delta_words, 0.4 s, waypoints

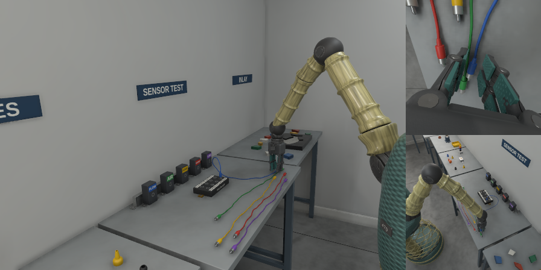R 392 558 1494, -1 100 0, -67 -1 74, 28. Base. Camera 590, -1 23 97, 100 4 0

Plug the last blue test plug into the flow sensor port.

R down 8 away 1 tipaway 0 B500500500
